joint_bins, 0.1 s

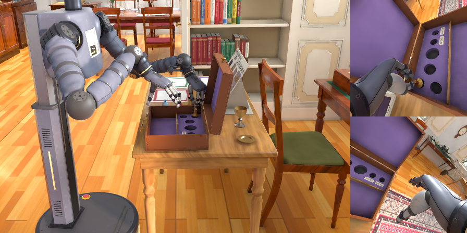R joints 40 49 -47 136 34 -96 62, 449 -159 235, 1 -1 -100, 100 0 1, 96, tips 15 -12 123, 21 106 124, 4 106 125, -13 107 122, -28 104 102. L joints 24 28 -23 98 45 -74 -17, 551 202 99, 0 0 -100, -75 67 1, 9, tips 16 -34 124, 24 -56 125, 7 -58 125, -10 -42 56, -22 -41 51. Torso joints 736. Base. Camera 673 -1489 742, -12 91 -39, 99 13 -2

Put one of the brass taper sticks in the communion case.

128 128 128 128 128 128 128 255 128 128 128 128 128 128 128 128 128 128 128 128 128 128 128 128 128 128 127 128 129 127 0 128 128 128 128 128 128 128 128 128 128 128 128 128 128 128 128 128 128 128
